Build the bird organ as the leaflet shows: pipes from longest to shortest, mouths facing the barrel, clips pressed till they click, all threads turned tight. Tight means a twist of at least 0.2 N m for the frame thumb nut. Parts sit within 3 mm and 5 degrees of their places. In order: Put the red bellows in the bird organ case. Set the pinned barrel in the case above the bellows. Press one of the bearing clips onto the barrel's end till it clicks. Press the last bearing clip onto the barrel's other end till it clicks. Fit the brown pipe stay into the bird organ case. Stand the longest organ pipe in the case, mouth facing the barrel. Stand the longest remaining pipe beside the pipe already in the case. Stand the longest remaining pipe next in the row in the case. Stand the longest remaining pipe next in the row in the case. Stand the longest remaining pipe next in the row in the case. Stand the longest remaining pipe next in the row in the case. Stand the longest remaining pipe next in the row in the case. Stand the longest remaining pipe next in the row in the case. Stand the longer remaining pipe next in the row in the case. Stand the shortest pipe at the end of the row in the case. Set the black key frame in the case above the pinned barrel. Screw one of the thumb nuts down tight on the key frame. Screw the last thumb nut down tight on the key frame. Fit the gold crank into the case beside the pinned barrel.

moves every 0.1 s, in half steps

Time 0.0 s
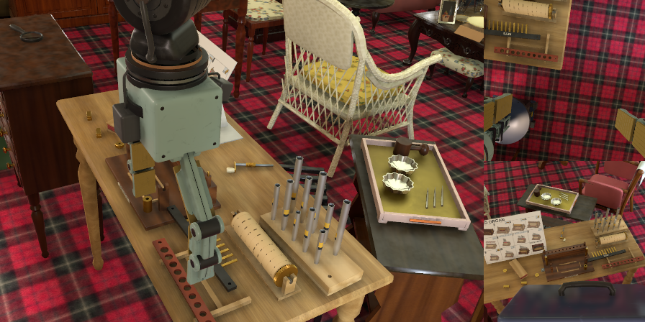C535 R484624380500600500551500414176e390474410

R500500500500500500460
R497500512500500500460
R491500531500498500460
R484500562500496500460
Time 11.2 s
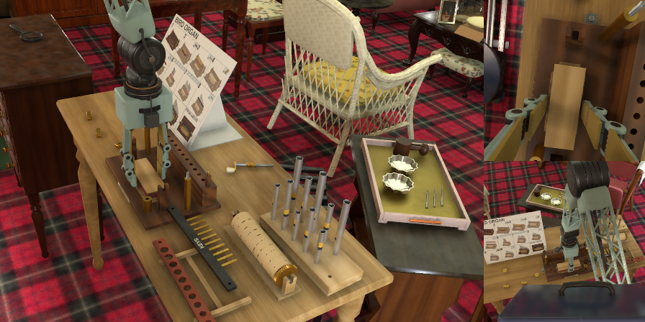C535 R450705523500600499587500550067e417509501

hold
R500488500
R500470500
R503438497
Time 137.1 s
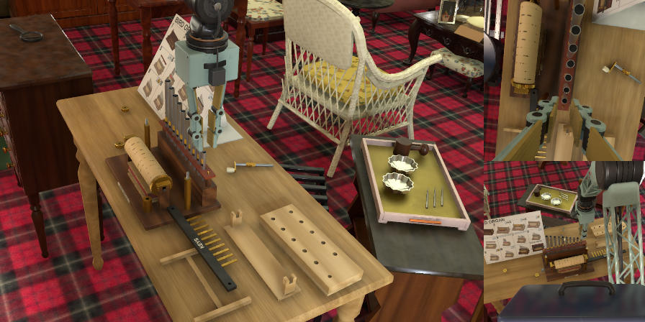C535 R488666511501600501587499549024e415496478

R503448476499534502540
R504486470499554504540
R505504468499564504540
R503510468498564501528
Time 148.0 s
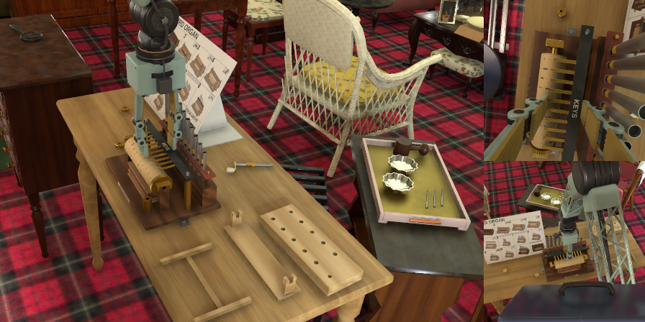C535 R458684528500600500587500550062e408498494

R500500500500500500513
hold
hold
hold
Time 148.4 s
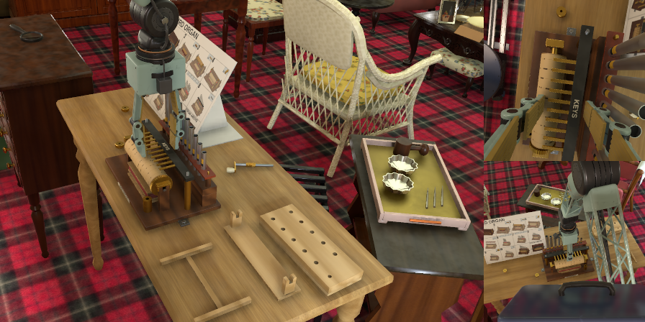C535 R458684528500600500587500550076e408498495

R500496500
R500482500
R494468507500500500463
R475456528
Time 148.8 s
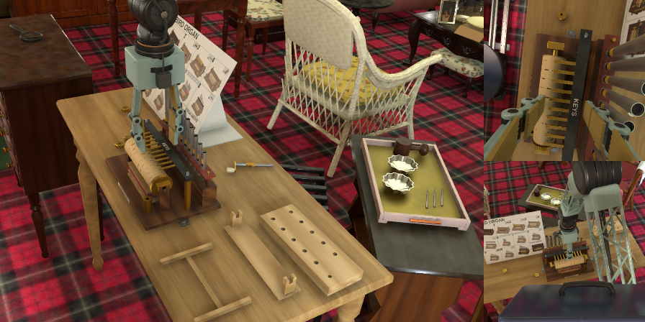C535 R457679529500600500587500550069e406496493

R456456554
R443466567498496499500
R443482569499490502500
R446492566499480502500
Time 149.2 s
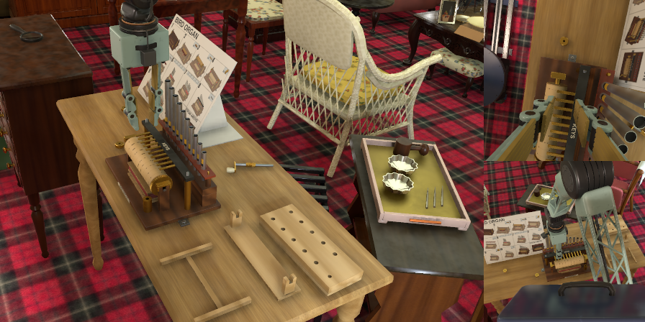C535 R445673542501600499584500554039e395491499

R446498564501468502500
R446506564501462502500
R450516559501462502500
R456528552501464502500
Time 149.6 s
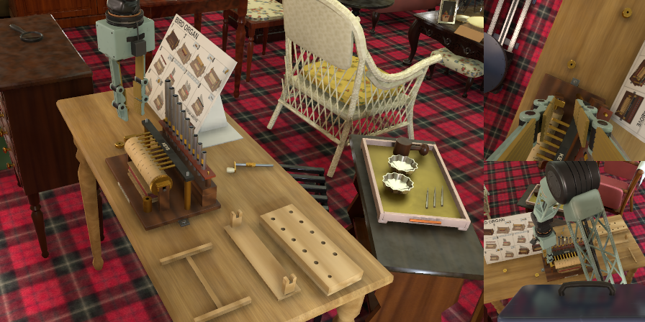C535 R435675555501600499567500574039e389492507

R463538543504464501500
R471550537504464501500
R472562532501462502500
R475570530501462502500
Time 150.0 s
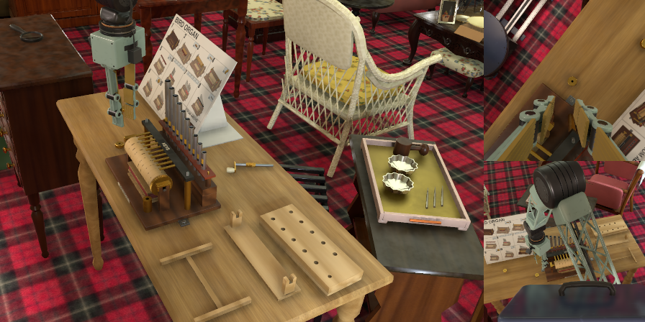C535 R428686562500600499545501589039e389498517

R475572530502462501500
R475570528502464501500
R475564528502466501500
R482550520502476499500
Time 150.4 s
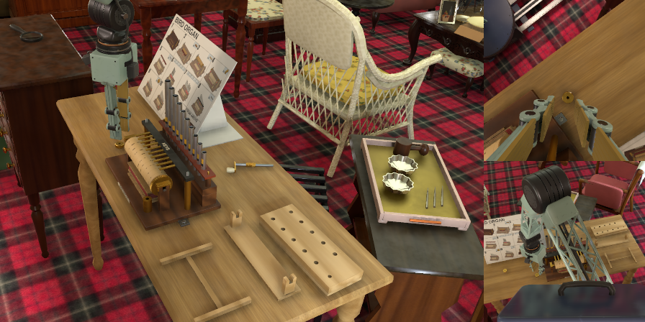C535 R424700568500600499521501598039e391509528

R488530513504484499500
R494512507
R499504502502498501500
R501500498
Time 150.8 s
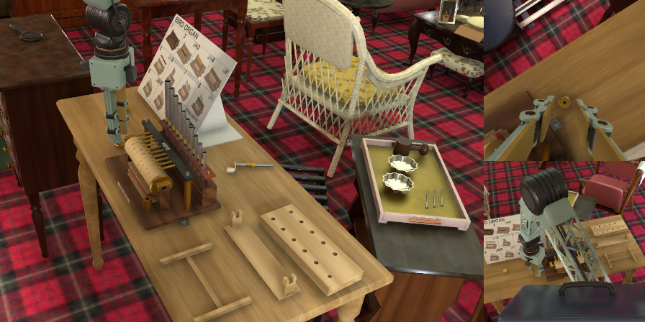C535 R422703570500600500516500599039e392511531

hold
hold
hold
R499508502
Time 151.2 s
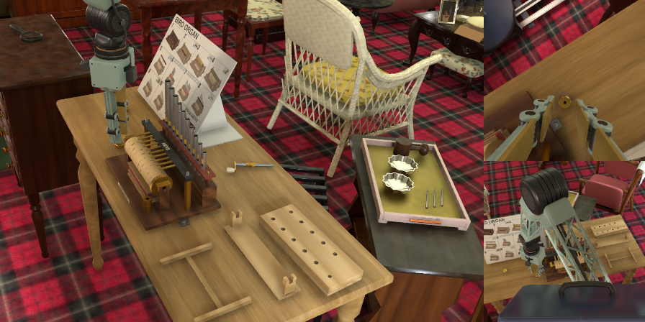C535 R423703569500600500517500599039e392511531

R499516502
R499526502
R500530500
R500526500
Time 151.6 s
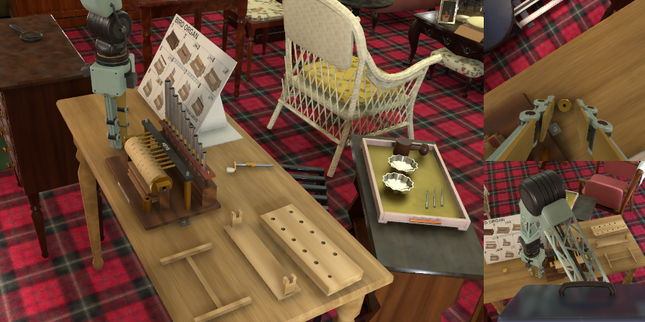C535 R422708570500600500517500599039e394515533

R500518500500500500480
R500510500
hold
R500502500
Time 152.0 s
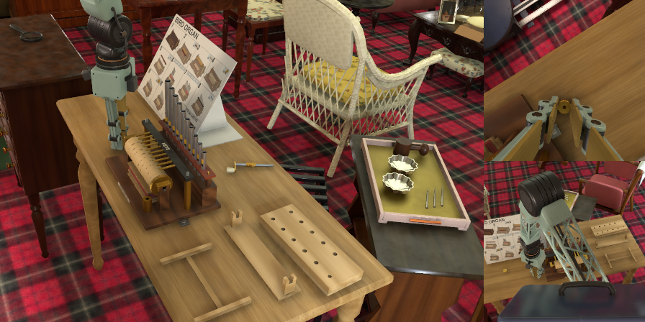C535 R422710570500600500517500599024e395517534

R500502500
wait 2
R502486499
R505466497500498500500
R514444494500486500500
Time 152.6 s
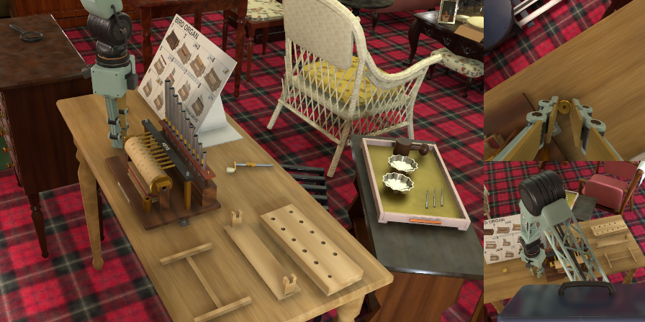C535 R423707569500600500516500599023e394514533

R524432490500472500500
R533424487499466502500
R536418483499464502500
R538418484498462501500
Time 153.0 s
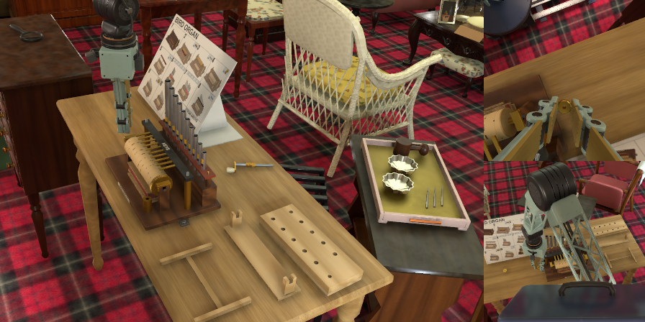C535 R429692567500600501494499600023e392504522

R538418484498460499500
R535428485498462499500
R534444485498464499500
R540466484498468499500
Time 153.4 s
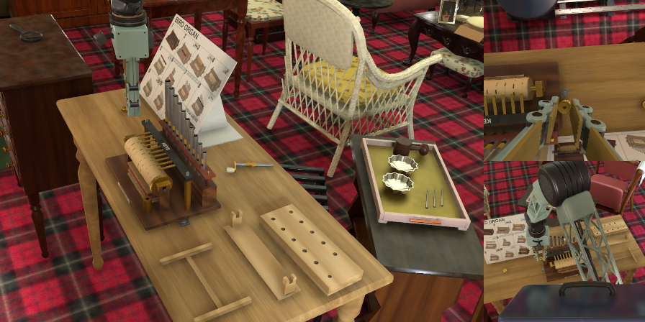C535 R436677564500600501466499594023e390496513

R547488480498470499500
R543504481500476500500
R529512487501484498500
R512510493501492498500
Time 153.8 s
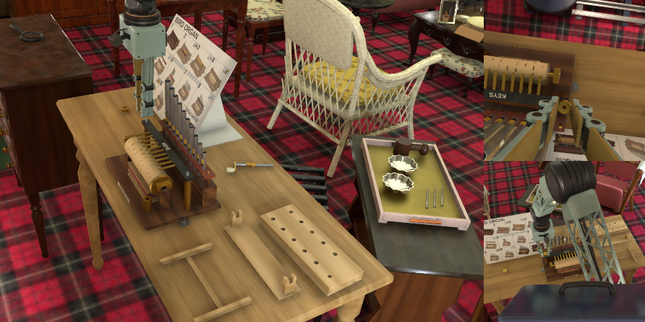C535 R445676560499600500450499587024e395497510

hold
R500500500
hold
hold
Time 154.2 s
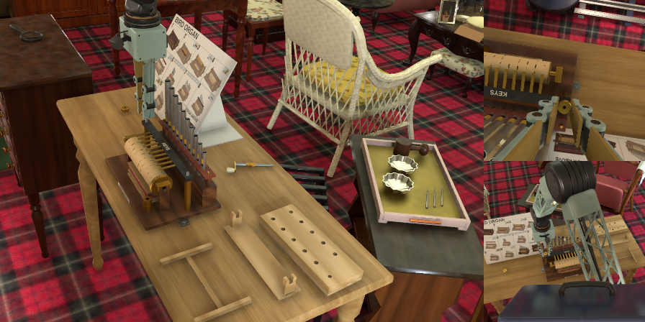C535 R445677560500600500449500586023e395497510

R500504500
R500510500
R500512500
R500512500
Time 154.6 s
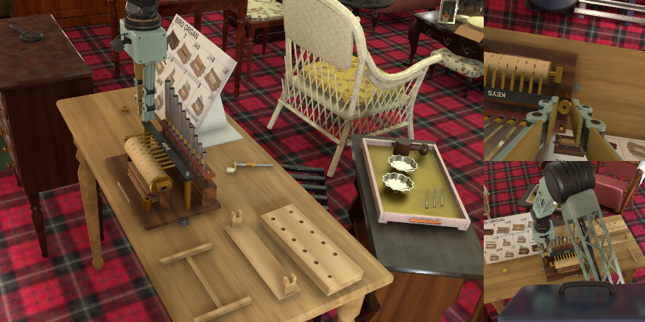C535 R445679560500600500449500586023e395498511

R500510500
R500510500
hold
hold
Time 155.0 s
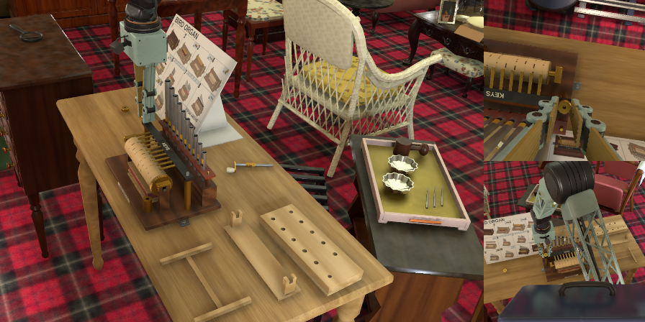C535 R445680560500600500449500586024e396499512

R500502500500534500500
R500502500500568500500
R500502500500586500500
R500502500500586500500
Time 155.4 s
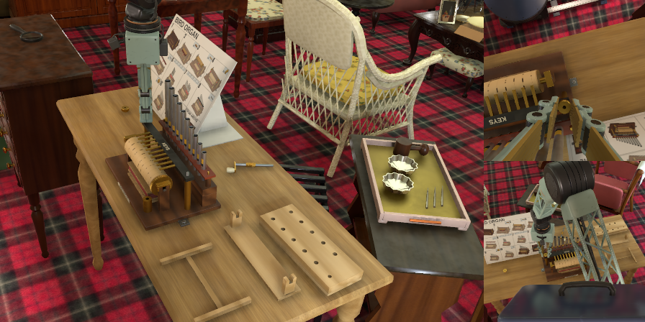C535 R445680560500600500493500600023e396499512

R500502500500586500500
R500502500500586500500
R500502500500586500500
R500502500500586500500
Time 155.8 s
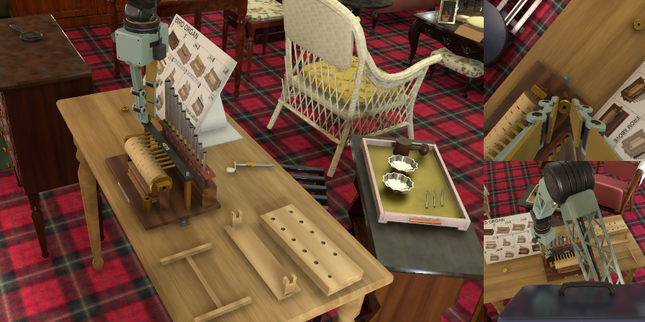C535 R445680560500600500552500585023e396499512

R500502500500586500500
R500502500500586500500
R500502500500586500500
R501502498500586500500
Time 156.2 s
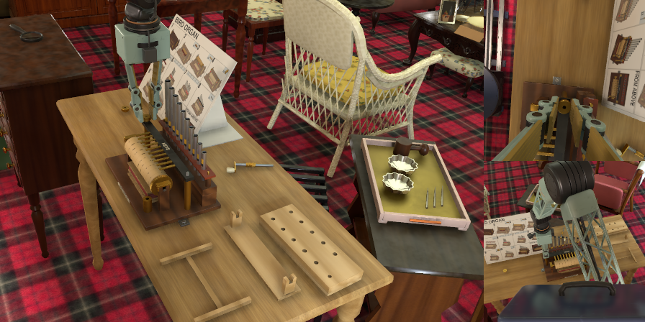C535 R445680560500600500592500539023e396499512

R500502500500586500500
R501504498500586500500
R500504500500586500500
R501504498500586500500
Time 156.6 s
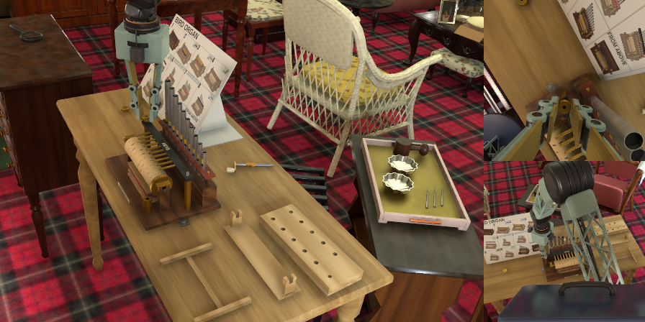C535 R445680560500600500598500479023e396499512

R500504500500586500500
R501504498500586500500
R500504500500586500500
R501504498500586500500
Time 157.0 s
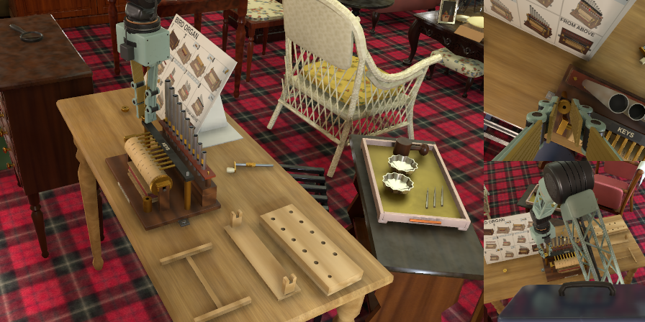C535 R445680560500600500568500426023e396499512

R500504500500588500500
R501504498500588500500
R500504500500586500500
R500504500500584500500
